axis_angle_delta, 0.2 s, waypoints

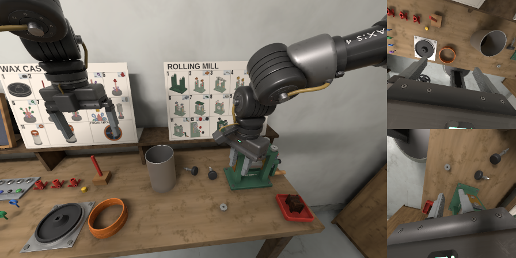R 441 -176 172, 1 0 -100, 86 51 0, 34. L 486 227 293, 0 0 -100, 0 -100 0, 110. Base. Camera 140 -9 498, 85 -8 -52, -10 -100 0

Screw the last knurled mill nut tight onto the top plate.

right position: -1.7 2.2 -3.7; rotation: 0.00 0.00 1.00 31.1
left position: 0.0 0.0 0.0
base: 0.0 0.0 0.0
